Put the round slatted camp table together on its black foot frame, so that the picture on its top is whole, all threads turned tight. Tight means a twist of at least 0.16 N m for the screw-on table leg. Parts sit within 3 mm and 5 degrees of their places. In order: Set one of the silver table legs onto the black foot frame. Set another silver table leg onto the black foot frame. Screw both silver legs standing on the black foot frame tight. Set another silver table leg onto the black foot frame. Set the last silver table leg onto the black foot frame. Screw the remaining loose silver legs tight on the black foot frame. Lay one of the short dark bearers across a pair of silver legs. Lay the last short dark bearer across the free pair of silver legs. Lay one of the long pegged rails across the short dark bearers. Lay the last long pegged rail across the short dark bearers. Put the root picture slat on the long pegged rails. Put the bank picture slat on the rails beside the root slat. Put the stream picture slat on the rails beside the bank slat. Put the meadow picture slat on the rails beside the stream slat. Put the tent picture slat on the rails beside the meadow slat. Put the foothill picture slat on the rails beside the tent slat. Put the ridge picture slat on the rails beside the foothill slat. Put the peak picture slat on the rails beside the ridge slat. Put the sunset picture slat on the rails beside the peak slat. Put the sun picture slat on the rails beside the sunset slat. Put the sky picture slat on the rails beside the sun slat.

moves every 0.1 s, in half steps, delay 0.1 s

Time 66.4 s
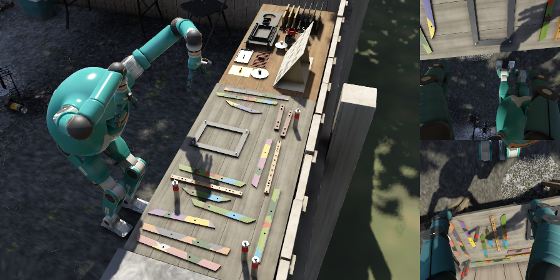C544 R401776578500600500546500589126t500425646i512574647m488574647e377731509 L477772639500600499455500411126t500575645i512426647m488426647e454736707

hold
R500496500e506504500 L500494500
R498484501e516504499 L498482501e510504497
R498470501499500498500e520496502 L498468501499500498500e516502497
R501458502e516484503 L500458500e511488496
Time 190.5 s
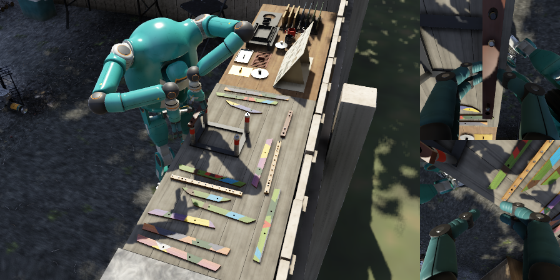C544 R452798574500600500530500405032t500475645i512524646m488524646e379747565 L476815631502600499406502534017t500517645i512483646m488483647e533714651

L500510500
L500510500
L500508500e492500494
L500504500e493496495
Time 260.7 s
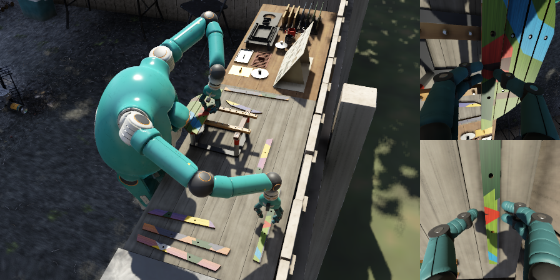C544 R553846490499600500595501468038t500472646i512527646m488527646e486764469 L490807629481598508408480533016t500514643i512481646m488481646e492721692

R504508496 L498504504502500496500e506424459
R504510498500500504500 L500504504e503454473
R502508498 L500508502e503488492
R500510498500500502500 L500512502
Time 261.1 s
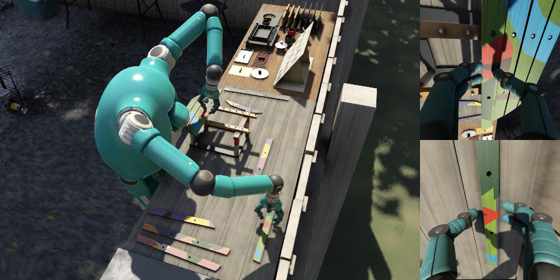C544 R553848489497600501594503467038t500472646i512527646m488527646e488765471 L490808629485599508407483533016t500514643i512481646m488481646e493709686

R500510498 L500510502
R500510500 L500508500
R500510500 L500508500
R502508500
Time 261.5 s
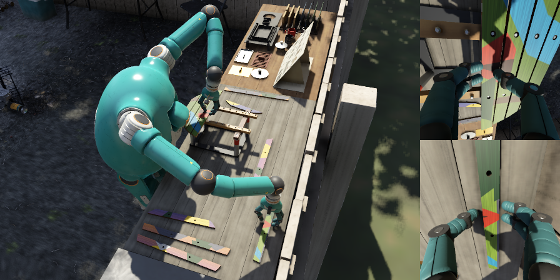C544 R553851489496600501594504467038t500472646i512527646m488527646e488766473 L490810629485598508407483533016t500514643i512481646m488481646e494710685

R500498500 L500500500
R500494500
hold
hold
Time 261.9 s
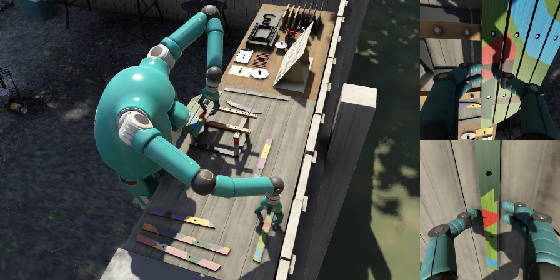C544 R553851489496600501594504467038t500472646i512527646m488527646e488766473 L490810629485598508407483533016t500514643i512481646m488481646e494710685

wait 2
R502506500t500504500i500496500m500496500 Lt500476486i500516495m500516495
R502510500502502500500t500505500i500495500m500495500 L500498500t500492497i500505499m500506499
Rt500505500 Lt500501500i500499500m500499500
R500502500500500500500t500505500i500495500m500495500 L502500500t500502500i500498500m500498500
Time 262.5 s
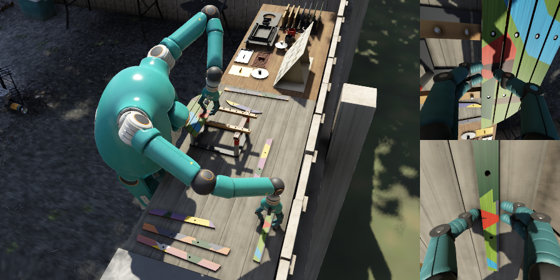C544 R554852489496600502594504466033t500474646i512524646m488524646e488767473 L490810629485598508407483533016t500514643i512481646m488480646e494710685

Rt500505500i500495500m500495500 Lt500502500
Rt500501500 L500500500
Rt500507498i500496499m500496499 Li500501500m500501500
Rt500520492i500487495m500487495 Lt500501500i500501500m500501500
Rt500531485i500478491m500478491 L500496500t500504500i500498500m500498500
Rt500532482i500475489m500475489 L506474497t500512501i500494500m500494500
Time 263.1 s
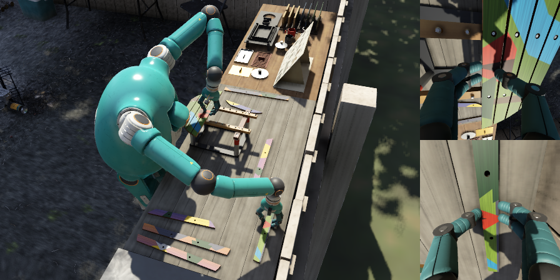C544 R554852489496600501594504466025t500479646i512521646m488521646e488767473 L490810629485598508407483533020t500516643i512479646m488479646e494710685

Rt500532483i500474489m500474489 L513452494500496500500
Rm500478491 L525454489500472498500t500508501
Ri500478491 L533468486500444498500t500503501i500498500m500498500e485484506
L535480488500428498500e487490508
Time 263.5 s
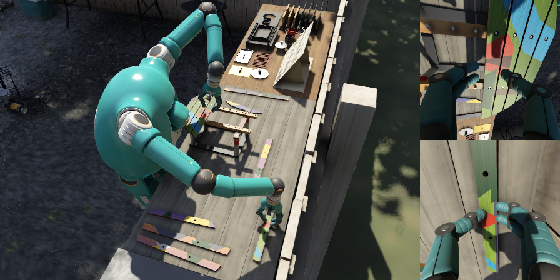C544 R554851489496600502594504466015t500485643i512517645m488517645e488767473 L493802628485599506404483525036t500527644i512474646m488474646e491707687

L533488490500420498500t500501501e487496509
L531492492502418496500e489498509
L529494493502418496500e489498509
L528498495502418496500e489496509
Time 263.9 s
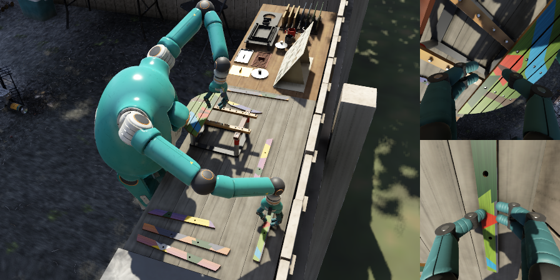C544 R554851489496600502594504466015t500485643i512517645m488517645e488767473 L500799626485599497407485467038t500529645i512473646m488473646e488705689

L528500497502418498500e491494507
L526498499502418498500
L526498499504418498500
L524500499504418498500
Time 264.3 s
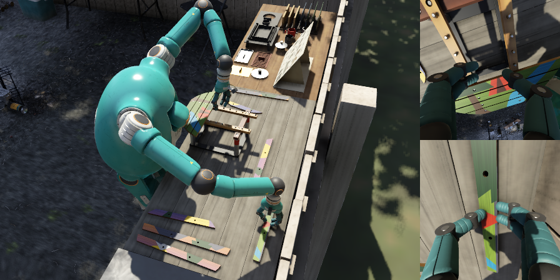C544 R554851489496600502594504466015t500485643i512517645m488517645e488767473 L506799625491599491444487418039t500529645i512473646m488473646e486705690

L522500502504418498500e496490500
L523498504504418498500
R498504500 L523498504504418500500e498506504
R498482500 L521500506504418500500
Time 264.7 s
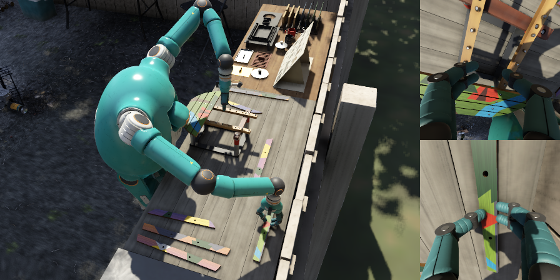C544 R554851489496600502594504466015t500485643i512517645m488517645e488767473 L511799625499599490503490401039t500529645i512473646m488473646e485703690

R496454504 L521500508502416500500
R492424521 L519498510502416500500
R480412538500498500500t500529483i500480492m500481492 L517498512504418502500
R472416559500496500500 L515500512504418502500e505488491
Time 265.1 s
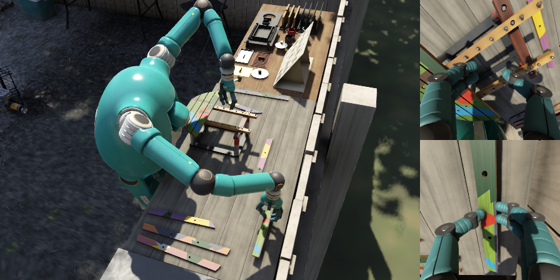C544 R553842491496600501594504466015t500484644i512516645m488516645e487762469 L516798627504600492562491422039t500529645i512473646m488473646e486705691

R466428576500494502500 L515500512502418502500e505488489
R461432585500494502500e506466497 L518500514502418502500e504506500
R461432585502494502500e508464503 L516500516502416502500e503514506
R461430585502494502500 L514500519500416502500e500508504
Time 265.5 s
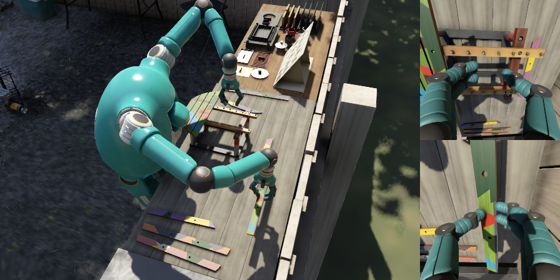C544 R546825506496600501595504470015t500484644i512516645m488516645e487754466 L520798630506600498596494472039t500529645i512473646m488473646e487704689

R459434587500492502500 L514502521500416502500
R461432587500492502500 L513500523500418502500
R461432587500494502500 L513500525500418502500e494498505
R459442587500494500500 L511500525500418502500e494494503
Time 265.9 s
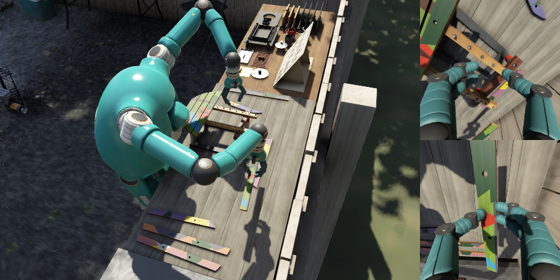C544 R537809525496600501597504475015t500484644i512516645m488516645e491747469 L523798635504600501594496535039t500529645i512473646m488473646e486705691

R458454593500492500500 L509500525498418502500e491508511
R457472597500492502500 L509500527498418502500e488516519
R455484602500492502500 L510500531498418502500e486510518
R455488598500492500500 L510498531498420502500
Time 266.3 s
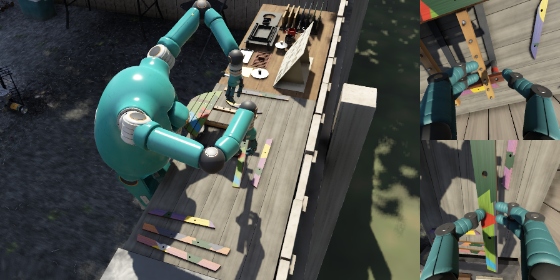C544 R528799546496600501598504481015t500484644i512516645m488516645e497743479 L525798640501600502555498584039t500529645i512473646m488473646e484707693

R458490589500492500500 L507498529498430500500
R468494570 L504500534498452500500
R479496549 L504500534500474500500
R491498525 L504500522
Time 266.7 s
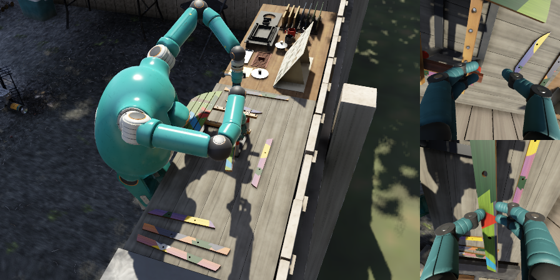C544 R519797565496600500599504486015t500484644i512516645m488516645e503743494 L526798648500600500507500600039t500529645i512473646m488473646e480708697

L501500506500498500500
R500500498t500530482i500481493m500481493
hold
hold
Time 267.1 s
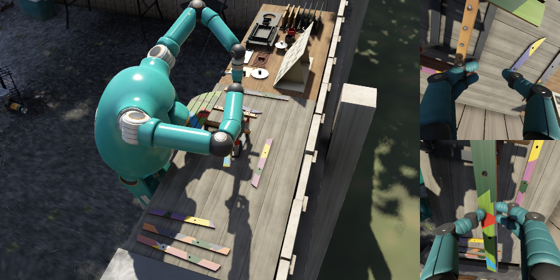C544 R518796568496600500599504486015t500484644i512516645m488516645e504743496 L527798650500600500502500600039t500529645i512473646m488473646e478709698

B498503498
B495509493
B491516488
B488522484
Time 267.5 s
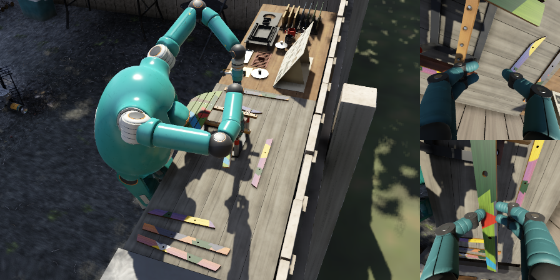C544 R517797568496600501599504485015t500484644i512516645m488516645e502743497 L527798651500600500503500600039t500529645i512473646m488473646e479709699

B486527480
B484530477
B482532476
B481534475
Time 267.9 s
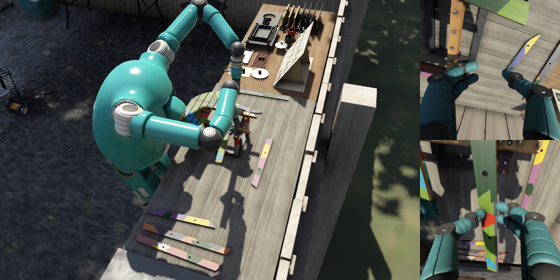C544 R512796575496600501598504479015t500484644i512516645m488516645e493743504 L526798657500600500509500600039t500529645i512473646m488473646e481709707

B482535474
B483533475
B484530477
L501500498 B486527480
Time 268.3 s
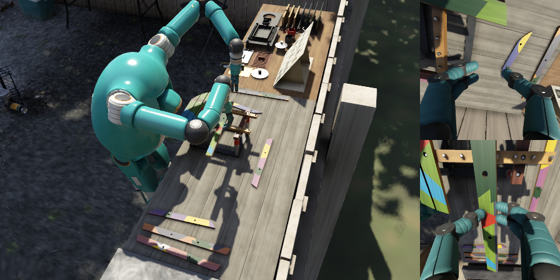C544 R505796585496600501596504471015t500484644i512516645m488516645e481743515 L526798665500600500517500599039t500529645i512473646m488473646e485709718

B488522483
B491516487
B494510492
hold
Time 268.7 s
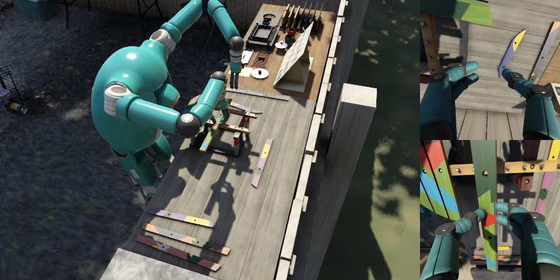C544 R501796591496600501594504466015t500484644i512516645m488516645e473743522 L526798670500600500522500597039t500529645i512473646m488473646e488709725

hold
hold
hold
hold
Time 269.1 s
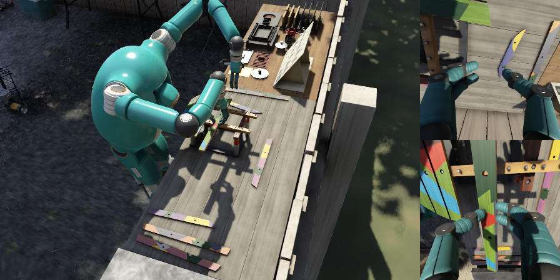C544 R501796591496600501594504466015t500484644i512516645m488516645e472743523 L526798669500600500523500597039t500529645i512473646m488473646e488709726

L512514517
R499500504 L524528536
R499502528501500504500 L536542553
R496504558503500510500 L546552565e502530514
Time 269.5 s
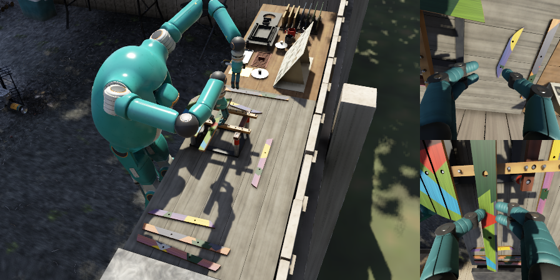C544 R500796591496600501594504466015t500484644i512516645m488516645e472743523 L529801673500600500523500597039t500529645i512473646m488473646e488710727

R494506590505500515500 L551560574
R494508609506500517500e529512594 L552560576
R493512614507500516500e520510601 L554556575
R491526602507500516500e513520592 L552560576
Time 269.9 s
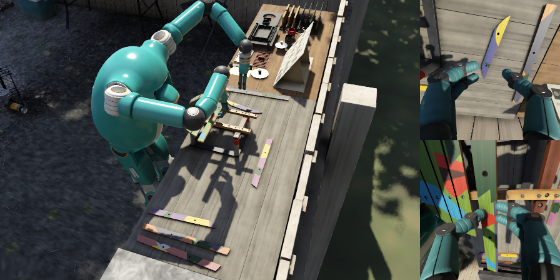C544 R499798610486599505593515466015t500484644i512516645m488516645e479746539 L540813689499600500523500597039t500529645i512473646m488473646e490716728

R495542567506500511500e507528561 L550564576
R500540532 L554560575
R501526508t500530481m500481493 L553560573
L551560572499502498500
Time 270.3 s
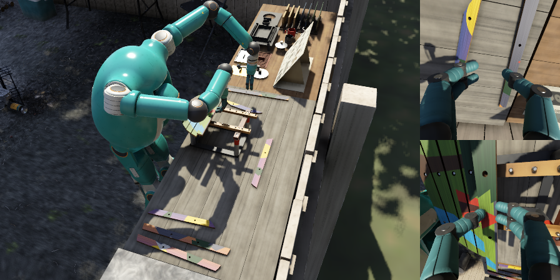C544 R498805625478597508591524467015t500484644i512516645m488516645e480750553 L551826706499600500523500597039t500529645i512473646m488473646e495724726

L547560567
L540560557
L526554536
R499500498 L512544517
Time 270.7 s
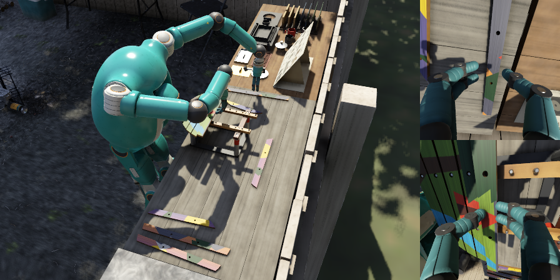C544 R498806626478597508591524467015t500484644i512517645m488517645e480751553 L561840721499600499523501597039t500529645i512473646m488473646e501738721

L504524507
hold
hold
hold
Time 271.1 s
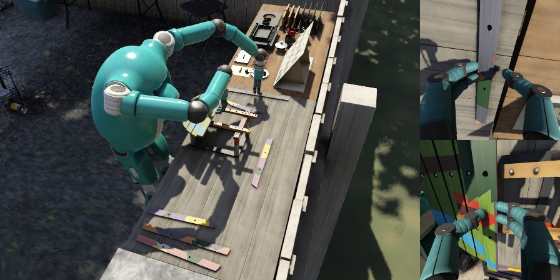C544 R498806625478597509591523467015t500484644i512517645m488517645e480751553 L563846723500600500523500597039t500529645i512473646m488473646e502744719

R498500501497502499500 L497502499
R499502503495502491500 L495504497504502499500
R499504504496500489500 L494506496506506498500
R499504503498500494500 L494506494504506499500
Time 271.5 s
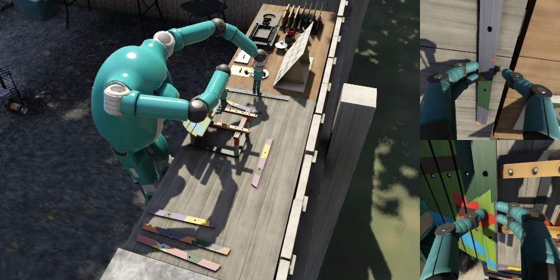C544 R498807626482598507592519466015t500484644i512517645m488517645e480750553 L562847723501600502525498597039t500529645i512473646m488473646e502743719

R500504500 L492508494504504501500
R500504500 L495508497504502499500
R498506501 L497510497502502499500
R498506501 L497510499
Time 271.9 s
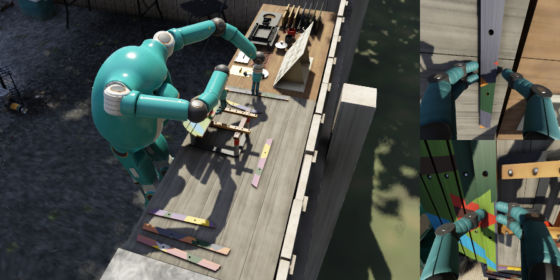C544 R498808626484598506592518465015t500484644i512517645m488517645e480750554 L561848722501600504528495596039t500529645i512473646m488473646e503743719

R500504500 L500512500
R500504500 L502512499
R500506500 L500508500
R500506500
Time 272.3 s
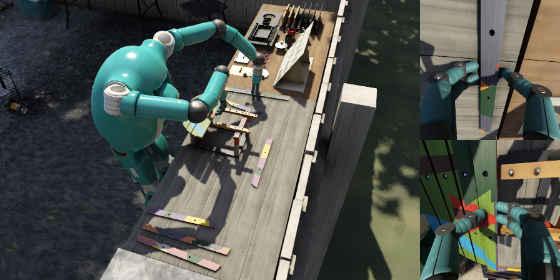C544 R497809626483598506592518465015t500484644i512517645m488517645e480751554 L561851722501600504528495596038t500529645i512473646m488474646e503745718

R500504500 Li500499501m500499501
R500504500
R500506500 Lm500498501
R500506500
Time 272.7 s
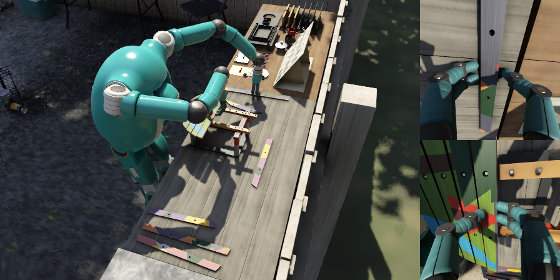C544 R497810626483598506592518465015t500484643i512517646m488517646e480752554 L561851722501600504528496596038t500529645i512473646m488473646e503745718

hold
hold
R503500501t500524487i500485495m500485495 Lt500496500i500504500m500503500
Rt500509497i500495499m500495499 Lt500495500i500505500m500505500
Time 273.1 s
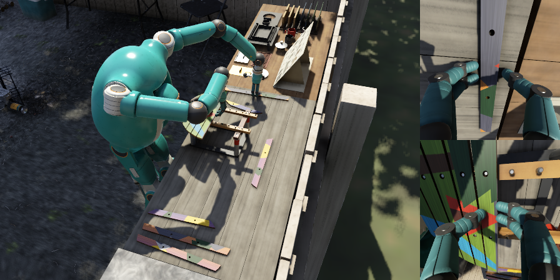C544 R497811626483598506592518465015t500484643i512517646m488517646e480752554 L561851722501600504528496596038t500529645i512473647m488473646e503745718

Rt500499500i500501500m500501500 Lt500495500
Rt500498500i500502500m500502500 L501504502t500495500i500505500m500505500
Rt500498500 Lt500495500i500505500m500505500
Rt500498500 Lt500498500i500505500
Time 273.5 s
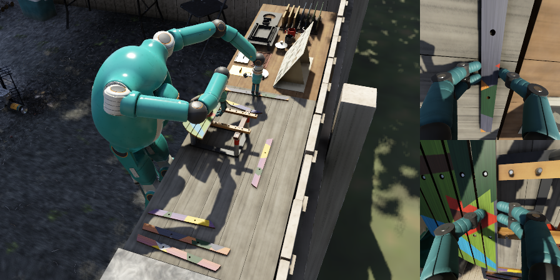C544 R498811626483598506592518465019t500483643i512519646m488519646e480752554 L561851722501600504528496596028t500523646i512478647m488478646e503745718

L499504503t500493498i500505499m500505499
Lt500480492i500514495m500514495
Rt500499500 Lt500469484i500523490m500523490
Lt500468483i500525489m500525489
Li500526489m500526489
L499508503i500522491m500522491
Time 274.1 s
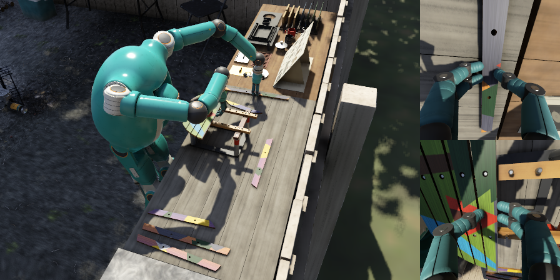C544 R498810626483598506592518465021t500482643i512519646m488519646e480752554 L561850722501600504528495596016t500515643i512482645m488482645e503744718

hold
R500496500t500496501i500504500m500504500 L499504503
R500474500t500490501i500507500m500507500 L498480501
R500450494t500490502i500507500 L499448496500502500500
R493444466500504500500m500505500 L500416475500506500500
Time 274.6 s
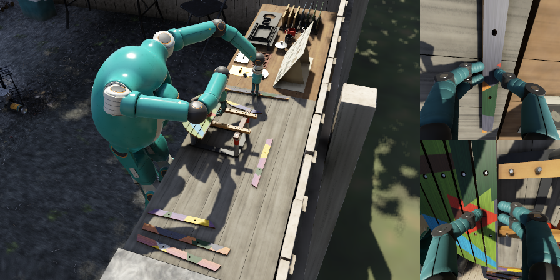C544 R498808626483598506592518465028t500478644i512522646m488523646e480751553 L561849722501600505528495596015t500516643i512483645m488483645e503743719

R485458433500508500500t500498501 L495406453500518500500t500472484i500520492m500519492
R480478406500520500500 L495414441502544499500
R478494387497532499500 L493426435502570499500
R476500382497536497500e455498382 L493432433502584499500
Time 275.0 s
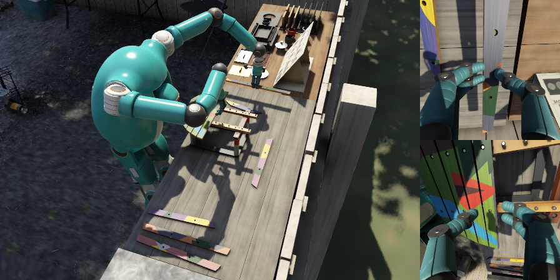C544 R495799613485599507589517458038t500472645i512527646m488527646e478747539 L560830713503600505544494590015t500516644i512484645m488484645e499729722

R475500384499536496500e446494385 L491432434502584499500
R475500386497536499500e437494392 L488434437501584497500
R477504383497536499500 L486436437501584497500
R477510385497536499500 L486434437501584497500
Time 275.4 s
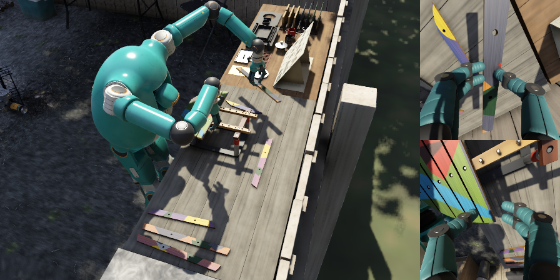C544 R490799587490599509574514435038t500472645i512527646m488527646e466747514 L558815698507600504589492545015t500516644i512484645m488484645e495721724

R475522386497536499500 L482438439499584498500e487474504
R479532389496534499500 L481452441499584498500e492480501
R479538391496534499500 L479466442499584496500t500471483i500519493m500519493e496488499
R480542393497534497500 L477482442497584497500
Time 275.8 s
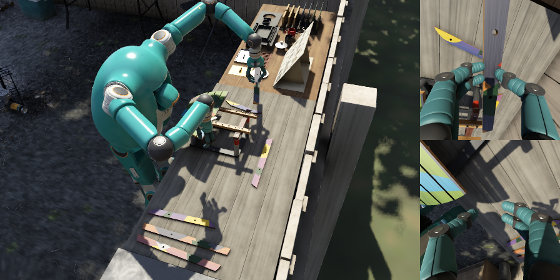C544 R484804561494599509554511417038t500472645i512527646m488527646e447747494 L555802684510599498598489482015t500516644i512484645m488484645e493716725

R477544392495534497500 L476494445497584499500
R477544392496534499500 L476500445497584499500
R479544391496534499500 L474500445496584499500
R480544393496534499500 L472500446496582499500
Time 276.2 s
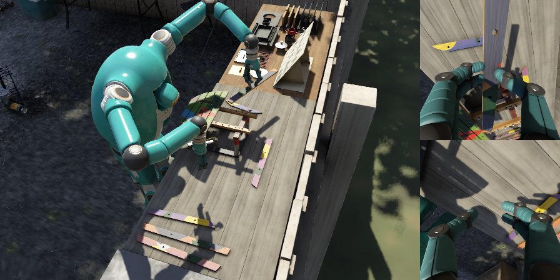C544 R479813537498600507530508405038t500472645i512527646m488527646e426746483 L549800671509599490567487427015t500516644i512484645m488484645e493716725

R478544394496534499500 L470500447496584499500e513496483
R477544392496532499500 L468498447496584499500
R479544391496532499500e449482491 L467498450496584499500
R479542391496534499500 L465500450496586501500
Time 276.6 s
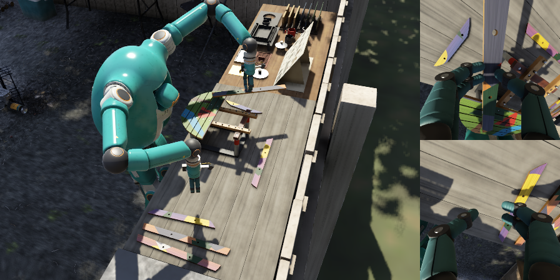C544 R475823513499600505505505400038t500472645i512527646m488527646e411744479 L543799659501599484510484402015t500516644i512484645m488484645e496716721

R478542394496534499500 L463500451496584501500
R477544392496534499500 L463498451496584501500
R477544392496534499500 L459498450497584503500
R481548403496524501500 L457498453497584503500e525502460
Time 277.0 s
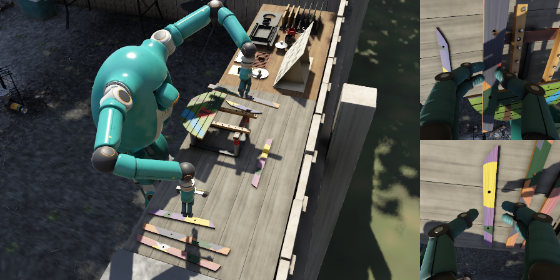C544 R470832489500600502479502402038t500472645i512527646m488527646e403742479 L534799648490598485449482416015t500516644i512484645m488484645e501718716

R483552417498512501500 L457500453497584503500e526502456
R489550447 L455498454497584503500e525504454
R494544475 L452498455497584503500e524504452
R500526494498500501500 L450498455499584504500e524504446
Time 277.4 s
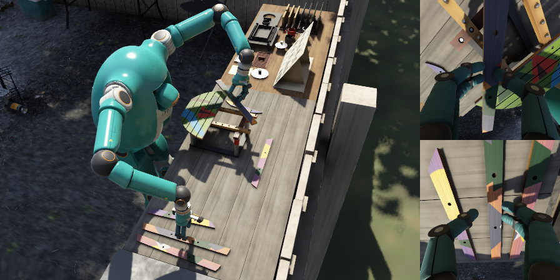C544 R466843471500600501467501405038t500472645i512527646m488527646e403747479 L524799638480598493409479464015t500516644i512484645m488484645e507719706

L448500458499582504500e523506442
L442506458499568503500
L440516459501550502500
L457530470501528502500
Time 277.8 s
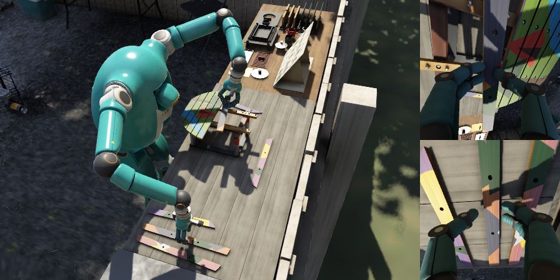C544 R466846470500600500467500406038t500472645i512527646m488527646e404749479 L513799628478597505405477521015t500516644i512484645m488484645e512720695

R500500500 L478538484
L492526496t500470482m500518493
L497508499
hold
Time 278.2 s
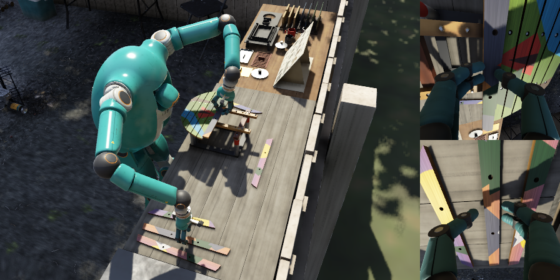C544 R466846470500600500467500405038t500472645i512527646m488527646e404749479 L506806624478597509409476533015t500516644i512484645m488484645e514724688

L500500500
R500502500
R497504499502500499500 L502504499
R493506498503500497500 L502508499501500502500
R493506498505500496500 L502512499
